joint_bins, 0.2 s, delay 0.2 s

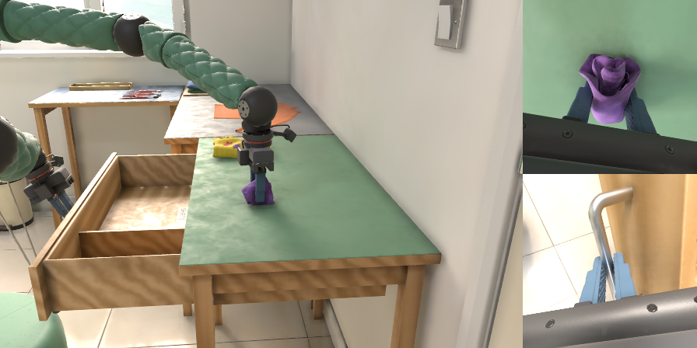R joints 71 42 -124 141 19 -86 23, 424 -127 692, 44 0 -90, 90 2 44, 12. L joints 87 -13 -111 41 103 -74 63, 919 -277 804, 0 0 -100, 18 -98 0, 35. Torso joints 643. Base. Camera 856 -1258 1220, 7 93 -35, 100 -7 0

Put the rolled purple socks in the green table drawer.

128 127 126 127 127 129 129 1 128 128 128 128 128 128 128 81 130 128 128 128
